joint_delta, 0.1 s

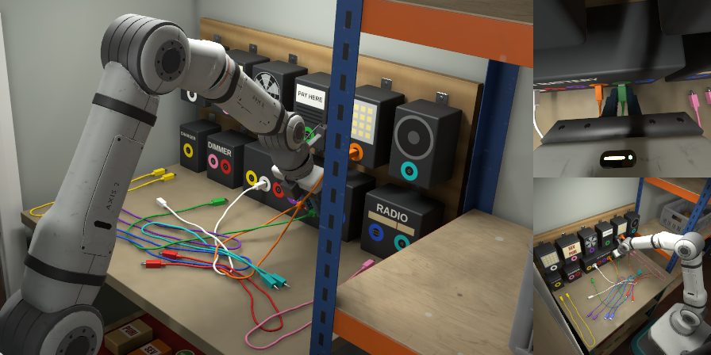R joints -7 23 104 -8 23 13, 677 63 61, 51 0 -86, 1 -100 0, 15. Torso joints 341. Camera -288 -744 667, 65 64 -40, 71 -70 4

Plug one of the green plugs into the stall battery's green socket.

R502512482501499496485
